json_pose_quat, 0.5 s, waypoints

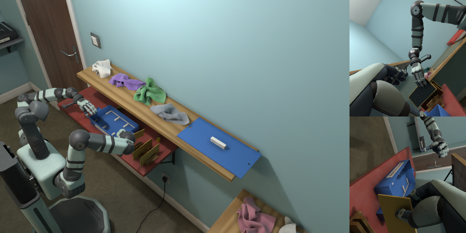R 445 -164 926, 43 17 -89, -4 99 17, 0, tips 14 32 104, 18 44 105, 3 42 105, -11 39 102. L 394 92 981, 3 -70 -71, -2 71 -70, 81, tips 13 10 103, 18 -89 104, 3 -89 105, -11 -90 102. Base. Camera -137 -1096 2116, 53 50 -69, 69 -72 1
{"right": {"position": [0.445, -0.164, 0.926], "rotation": [0.221, 0.002, 0.971, 0.086], "gripper": 0.000, "thumb": [0.014, 0.032, 0.104], "index": [0.018, 0.044, 0.105], "middle": [0.003, 0.042, 0.105], "ring": [-0.011, 0.039, 0.102]}, "left": {"position": [0.394, 0.092, 0.981], "rotation": [0.009, -0.017, 0.925, -0.379], "gripper": 0.081, "thumb": [0.013, 0.010, 0.103], "index": [0.018, -0.089, 0.104], "middle": [0.003, -0.089, 0.105], "ring": [-0.011, -0.090, 0.102]}, "base": [0.000, 0.000, 0.000]}

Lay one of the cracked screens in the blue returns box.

{"right": {"position": [0.433, -0.122, 0.945], "rotation": [0.216, 0.034, 0.950, 0.224], "thumb": [0.015, 0.052, 0.095], "index": [0.017, 0.033, 0.100], "middle": [0.004, 0.036, 0.101], "ring": [-0.010, 0.037, 0.101]}}
